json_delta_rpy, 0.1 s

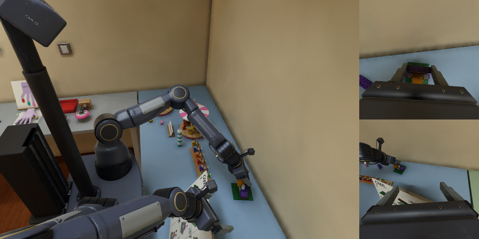R 413 -217 338, 68 18 -71, 25 -97 0, 110. L 666 42 118, 56 -13 -82, -22 -97 0, 63. Base. Camera 236 -565 987, 14 78 -61, 98 -18 -1

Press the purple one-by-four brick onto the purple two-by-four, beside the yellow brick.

{"left": {"position": {"x": 0.0, "y": 0.0, "z": -0.7}, "grip": 0.48}}
